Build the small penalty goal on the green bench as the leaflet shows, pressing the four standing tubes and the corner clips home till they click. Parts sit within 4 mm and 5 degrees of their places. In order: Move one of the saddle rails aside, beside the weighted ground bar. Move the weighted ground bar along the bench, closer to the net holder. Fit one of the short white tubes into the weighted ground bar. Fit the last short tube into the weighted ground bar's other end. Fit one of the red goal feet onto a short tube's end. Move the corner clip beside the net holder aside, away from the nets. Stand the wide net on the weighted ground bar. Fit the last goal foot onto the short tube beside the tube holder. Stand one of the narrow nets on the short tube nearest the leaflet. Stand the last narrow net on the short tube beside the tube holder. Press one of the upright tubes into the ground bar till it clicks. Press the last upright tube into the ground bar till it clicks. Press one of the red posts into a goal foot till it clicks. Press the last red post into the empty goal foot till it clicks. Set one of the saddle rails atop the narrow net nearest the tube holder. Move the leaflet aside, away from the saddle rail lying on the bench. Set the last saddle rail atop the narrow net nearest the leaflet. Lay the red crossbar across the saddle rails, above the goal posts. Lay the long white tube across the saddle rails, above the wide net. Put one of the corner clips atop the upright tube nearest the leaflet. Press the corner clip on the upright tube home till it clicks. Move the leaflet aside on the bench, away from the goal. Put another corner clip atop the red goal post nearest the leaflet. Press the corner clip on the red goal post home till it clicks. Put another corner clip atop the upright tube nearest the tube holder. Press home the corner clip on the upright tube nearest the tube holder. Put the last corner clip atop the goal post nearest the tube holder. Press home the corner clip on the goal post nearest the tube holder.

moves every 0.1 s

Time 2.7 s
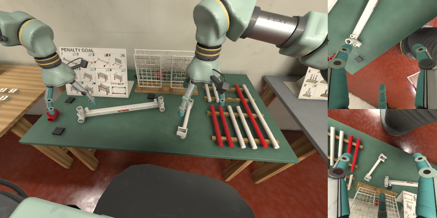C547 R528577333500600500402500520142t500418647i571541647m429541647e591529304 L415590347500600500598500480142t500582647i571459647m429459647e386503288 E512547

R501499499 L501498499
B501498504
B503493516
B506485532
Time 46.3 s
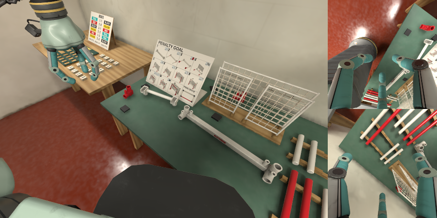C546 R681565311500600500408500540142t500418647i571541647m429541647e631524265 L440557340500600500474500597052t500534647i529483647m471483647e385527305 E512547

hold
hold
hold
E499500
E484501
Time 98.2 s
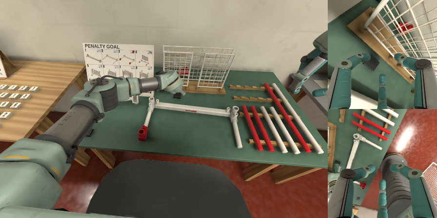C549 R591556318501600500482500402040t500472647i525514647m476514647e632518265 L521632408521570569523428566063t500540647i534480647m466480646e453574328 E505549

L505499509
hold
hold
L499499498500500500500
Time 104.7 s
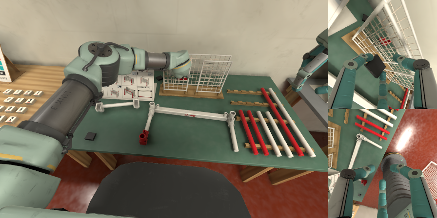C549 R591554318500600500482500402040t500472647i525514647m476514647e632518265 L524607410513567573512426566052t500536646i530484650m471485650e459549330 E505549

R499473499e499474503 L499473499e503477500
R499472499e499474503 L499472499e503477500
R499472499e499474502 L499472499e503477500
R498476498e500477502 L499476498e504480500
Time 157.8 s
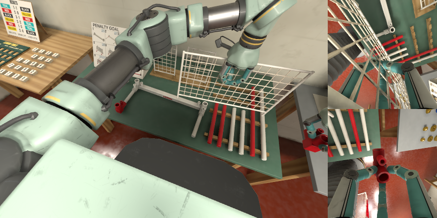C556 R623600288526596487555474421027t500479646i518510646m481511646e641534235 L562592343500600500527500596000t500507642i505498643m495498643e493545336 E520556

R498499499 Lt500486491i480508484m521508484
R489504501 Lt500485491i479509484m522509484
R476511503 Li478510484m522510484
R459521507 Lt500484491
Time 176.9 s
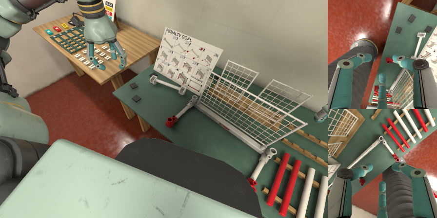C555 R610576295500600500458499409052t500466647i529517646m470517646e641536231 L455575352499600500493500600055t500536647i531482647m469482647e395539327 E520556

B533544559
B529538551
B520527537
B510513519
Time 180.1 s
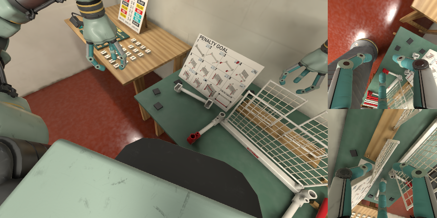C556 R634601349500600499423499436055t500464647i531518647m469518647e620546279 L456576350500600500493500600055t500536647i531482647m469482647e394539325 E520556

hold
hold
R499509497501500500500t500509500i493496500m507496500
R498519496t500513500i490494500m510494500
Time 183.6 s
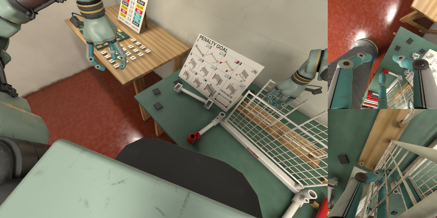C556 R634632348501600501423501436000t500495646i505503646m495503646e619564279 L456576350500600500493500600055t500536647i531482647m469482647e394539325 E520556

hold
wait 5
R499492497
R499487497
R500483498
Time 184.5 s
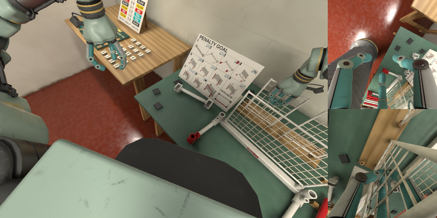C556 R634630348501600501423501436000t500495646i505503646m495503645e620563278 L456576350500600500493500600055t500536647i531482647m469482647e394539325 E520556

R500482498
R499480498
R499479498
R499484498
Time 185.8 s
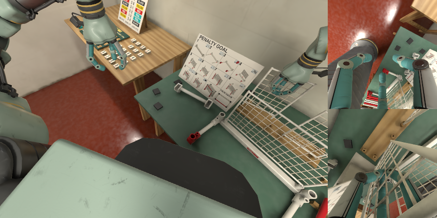C556 R627615350500600501438501422000t500495646i505503646m495503645e620552280 L456576350500600500493500600055t500536647i531482647m469482647e394539325 E520556

R450444513500461501500e480469520
R449443514500460501500
R449444512500460501500
R444453503500458500500
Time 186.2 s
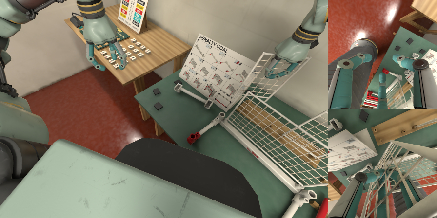C556 R610595356500600501481501402000t500496646i505503646m495503645e613541285 L456576350500600500493500600055t500536647i531482647m469482647e394539325 E520556

R440465491500458500500
R438485476500460500500
R441503463500465501500
R446519457500471501500
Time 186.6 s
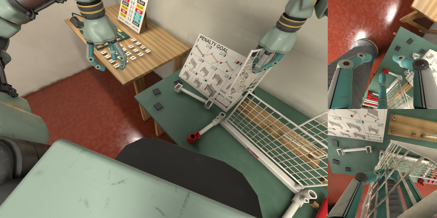C556 R586586351500600501536501407000t500496646i505503646m495503645e613535285 L456576350500600500493500600055t500536647i531482647m469482647e395539325 E520556

R450528456500477501500
R454537461500484501500
R457543467500489501500e500537504
R462548473
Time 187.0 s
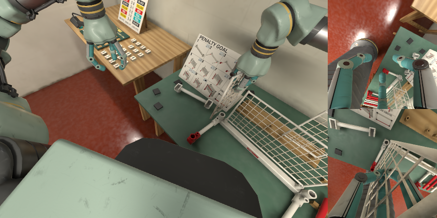C556 R569598337500600501556501417000t500496646i505503646m495503645e616543284 L456576350500600500493500600055t500536647i531482647m469482647e394539325 E520556

R467549479
R477545485
R487538491
R496524495
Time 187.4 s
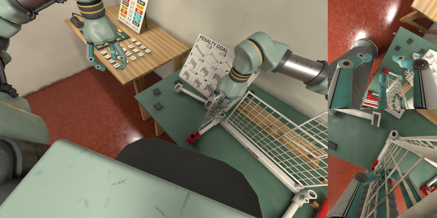C556 R560614332499600501558501419000t500496646i505503646m495503645e614556285 L456576350500600500493500600055t500536647i531482647m469482647e395539325 E520556

hold
hold
hold
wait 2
R501499499
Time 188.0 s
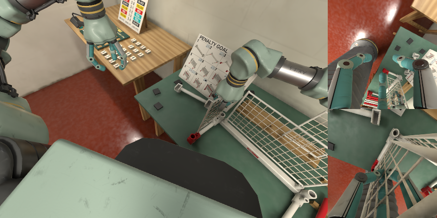C556 R559617332499600501558501418000t500496646i505503646m495503645e614558285 L456576350500600500493500600055t500536647i531482647m469482647e395539325 E520556

R502499500
hold
hold
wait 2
R501501498
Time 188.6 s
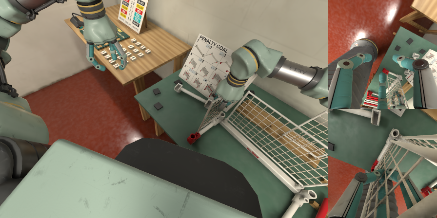C556 R560617332499600501558501418000t500496646i505503646m495503645e614558285 L456576350500600500493500600055t500536647i531482647m469482647e394539325 E520556

R501503498
R502505498
R502506498
R502506498
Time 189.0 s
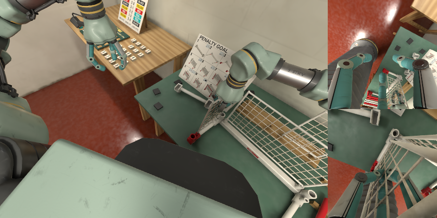C556 R560619332499600501558501418000t500496646i505503646m495503645e614559285 L456576350500600500493500600055t500536647i531482647m469482647e394539325 E520556

R501506498
R500506498
R500506498
R500506499
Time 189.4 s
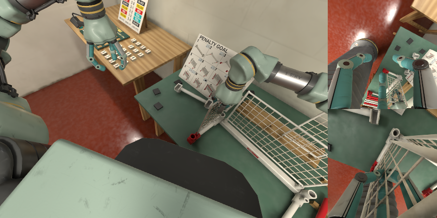C556 R560622332499600501558501418000t500495646i505503646m495503645e614561285 L456576350500600500493500600055t500536647i531482647m469482647e394539325 E520556

R501505499
R501505499
R501505498
R500506498
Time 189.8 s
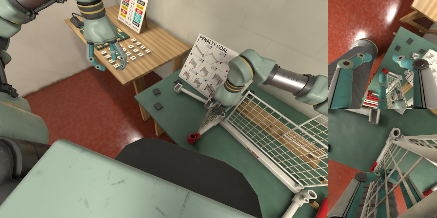C556 R560625332499600501558501418000t500495646i505503646m495503645e614562285 L456576350500600500493500600055t500536647i531482647m469482647e394539325 E520556

R500505499
R500503499
hold
hold
E498500
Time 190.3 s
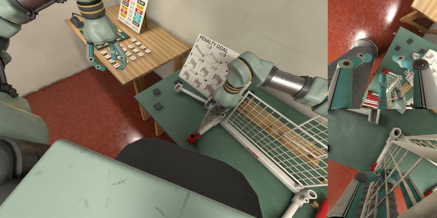C556 R560626332499600501558501418000t500496646i505503646m495503645e614563285 L456576350500600500493500600055t500536647i531482647m469482647e395539325 E520556

E484498
E457494
E422488
E389483
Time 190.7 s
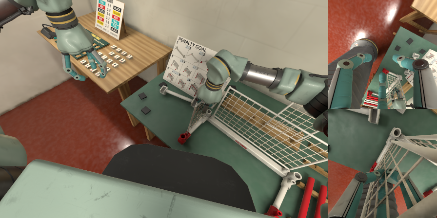C555 R546626339499600501569501427000t500496646i505503646m495503645e605564299 L441576342500600500479500598055t500536647i531482647m469482647e383539309 E512555

E365479
Rt500519487i476487480m523487481 E353477
Rm522488481 E354477
Rt500518487i477488480 E367479
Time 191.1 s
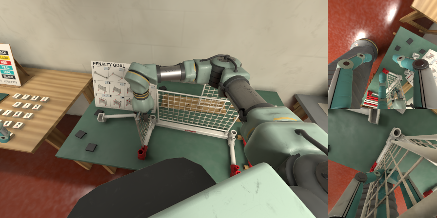C549 R479628344499600500597501477000t500496645i505503646m495503645e551565344 L390578289500600500429500570055t500536647i531482647m469482647e360541229 E479550

Rm522489481 E393483
Rt500517487i478489481m521489482 E428489
Rt500516487m521490482
R502499500t500515488i479490482m520491483
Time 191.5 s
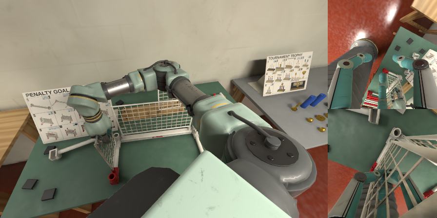C546 R438629327499600499599501516000t500496644i505503645m495503644e504566354 L376579242500600500408500538055t500536647i531482647m469482647e371542176 E457546

Ri479491482
Rt500514489i480492483m519492484
Rt500513489
Ri481493484m518493484
Rm518493485
Rt500507493i486496489m513496490
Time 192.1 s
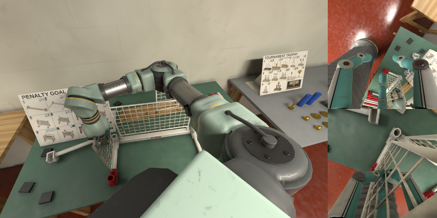C546 R438629326499600499599501517000t500496643i505503643m494503642e503567354 L376579241500600500407500537055t500536647i531482647m469482647e372542174 E456546

Rt500488500i505506500m495506500
Rt500474502i525518504m476517504
Rt500471503i530520505m471520505
Rt500474503i524514504m476514504
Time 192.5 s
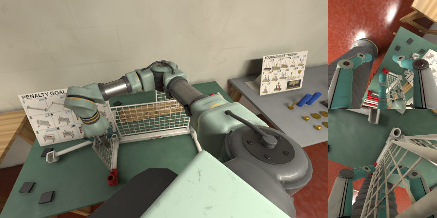C546 R438629326499600499599501517049t500469645i527519647m473519647e503566354 L376579241500600500407500537055t500536647i531482647m469482647e371542174 E456546

Rt500487501i512506501m489506501
Rt500495501i503500500m497500500
Rt500500501m500498500
Rt500502501i499498500m501498500
Rt500502500i499498499
Rm501498500
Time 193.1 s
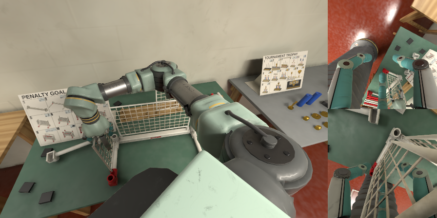C546 R438629327499600499599501517061t500462647i533521647m467521647e503566354 L376579241500600500407500537055t500536647i531482647m469482647e371542175 E456546

Rt500501500i499498500
Rt500501500i499499500m501498499
hold
Rt500501500
Rt500501500i499499500m501499500
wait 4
R502493500
R503483500
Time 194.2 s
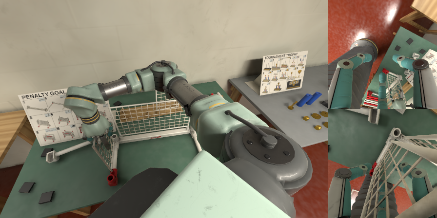C546 R438629326499600499599501517056t500464646i531518647m469518646e503566354 L376579241500600500407500537055t500536647i531482647m469482647e371542175 E456546

R504470500
R504461500
R504454500
R503450500
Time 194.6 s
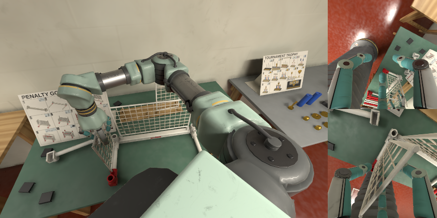C546 R438617327499600499599501516056t500464646i531518647m469518646e504558355 L376579241500600500407500537055t500536647i531482647m469482647e372542174 E456546

R505448503500501500500
R508448508500503500500
R519457521500510500500e519477506
R532468538500519499500
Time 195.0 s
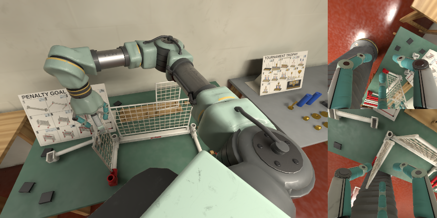C546 R441600329498600500599502513056t500464646i531518647m469518646e507547357 L376579241500600500407500537055t500536647i531482647m469482647e372542174 E456546

R544478552499525499500
R548483558499528499500
R550486559500529500500
R549490558500529500500
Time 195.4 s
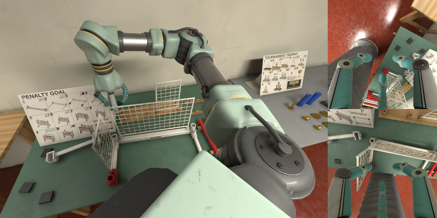C546 R456593348499600499598501480056t500464646i531518647m469518646e526544361 L376579241500600500407500537055t500536647i531482647m469482647e371542174 E456546

R549493558501529499500
R549497559500529499500
R548501558500529499500
R548504558500529500500
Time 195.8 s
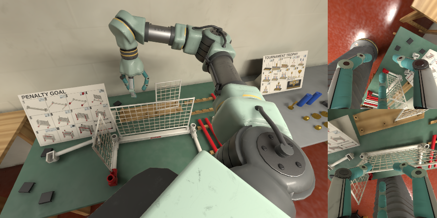C546 R473592369499600499585500447056t500464646i531518647m469518646e543544361 L376579241500600500407500537055t500536647i531482647m469482647e371542174 E456546

R547507556501528500500
R546510555501527499500
R545513553501526499500
R543515552501526499500
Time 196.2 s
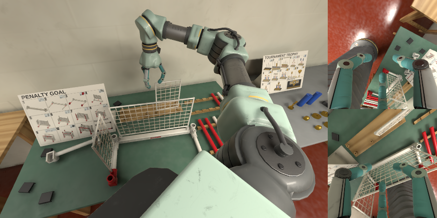C546 R489595389499600499562500422056t500464646i531518647m469518646e553546360 L376579241500600500407500537055t500536647i531482647m469482647e371542174 E456546

R542517550501526500500
R541518549501526500500
R537517544501523500500
R531514536501519500500
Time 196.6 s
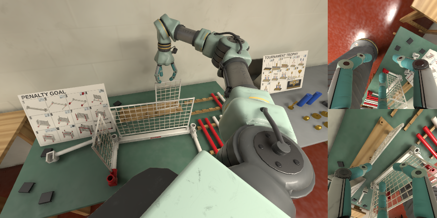C546 R503602407499600500535500406056t500464646i531518647m469518646e556549360 L376579241500600500407500537055t500536647i531482647m469482647e371542174 E456546

R521509524501513500500
R511504511
hold
hold
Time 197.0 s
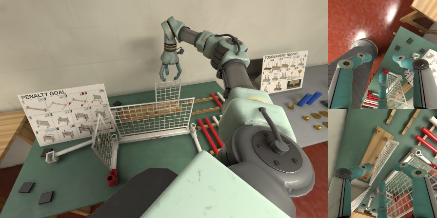C546 R509605413499600500524500403056t500464646i531518647m469518646e555550360 L376579241500600500407500537055t500536647i531482647m469482647e371542174 E456546

hold
hold
hold
R499499498
hold
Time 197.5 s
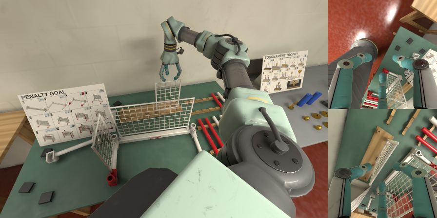C546 R508605413499600500524501403056t500464646i531518647m469518646e556550360 L376579241500600500407500537055t500536647i531482647m469482647e371542174 E456546

hold
R500498498
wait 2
R501508498500500499500t500504500i495497500m504498500
R500519498499500499500t500511500i489494500m510494500
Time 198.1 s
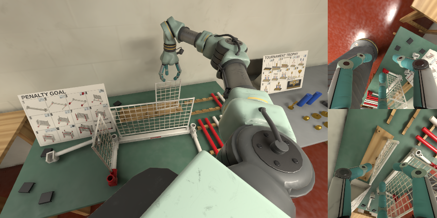C546 R508605413500600500524501403054t500465646i530518647m470517646e556551360 L376579241500600500407500537055t500536647i531482647m469482647e371542174 E456546

R500531498t500511500i490494500m510494500
R500537499t500502500i496497499m504498499
R500540499t500509497i487493495m512493495
R500541499t500502499i496498498m503498499
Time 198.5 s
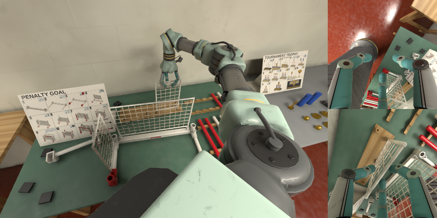C546 R508618413501600499524499403033t500474646i520512646m479512645e555557360 L376579241500600500407500537055t500536647i531482647m469482647e371542174 E456546

R500538499t500510497i488493495m511494496
R501536499t500499502i504502503m497502503
R501530499t500502500i497498500m503498500
R501523500t500497502i507504503m494503503
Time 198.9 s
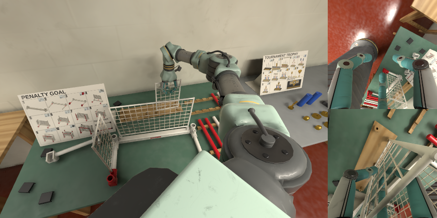C546 R508631413501600499524499403023t500479646i515509645m484509645e553563360 L376579241500600500407500537055t500536647i531482647m469482647e371542174 E456546

R500513500t500498501
hold
hold
hold
Rt500504500i497498500m504498500
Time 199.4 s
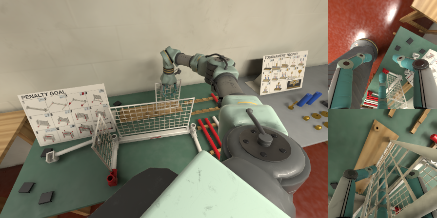C546 R508635414500600499524499403030t500477646i520512646m480511647e552565360 L376579241500600500407500537055t500536647i531482647m469482647e371542174 E456546

Rt500505500
Rt500505500i496498500m505498500
Rt500505500i496498500m505498500
Rt500505500i496498500m504497500
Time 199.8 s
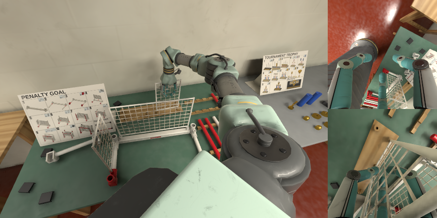C546 R508635413500600499524499403020t500483646i516509646m485509647e552565360 L376579241500600500407500537055t500536647i531482647m469482647e371542174 E456546

Rt500505500i496498500m504497500
Rt500505500i496498500m505497500
Rt500505500i496498500m505497500
Rt500505500i496497500m505497500
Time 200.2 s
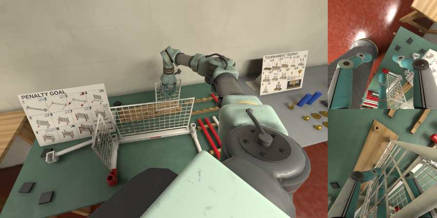C546 R508635413500600499524499403008t500489647i512507646m490506647e552565360 L376579241500600500407500537055t500536647i531482647m469482647e371542174 E456546

Rt500505500i496497500m505497500
Rt500505500i496497500m505497500
Rt500500499i496497500
Rt500499499i495497500
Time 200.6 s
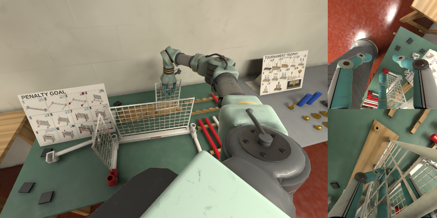C546 R508635414500600499524499403001t500492647i508505647m493504648e553565360 L376579241500600500407500537055t500536647i531482647m469482647e371542174 E456546

Rt500507497i494496496m508495495
Rt500516492i484491488m518490487
Rt500523487i477487480m526485478
Rt500522486i475486479m527485477
